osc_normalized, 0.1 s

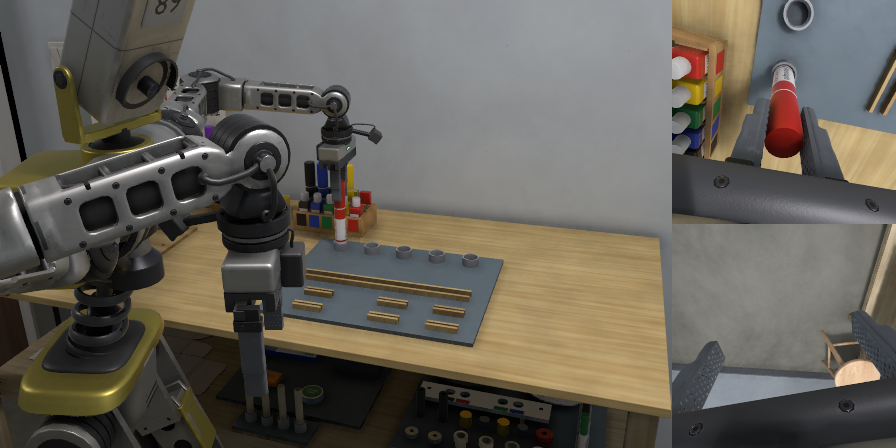R 301 -364 1127, 0 0 -100, 0 100 0, 110. L 326 531 966, 1 0 -100, -30 -95 0, 26. Base. Camera 423 -987 1524, -7 92 -38, 100 6 -4

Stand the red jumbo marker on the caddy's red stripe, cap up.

[0.000, 0.000, 0.000, 0.000, 0.000, 0.000, -1.00, 0.010, 0.031, 0.108, 0.000, 0.000, 0.000, 0.69, 0.000, 0.000, 0.000]
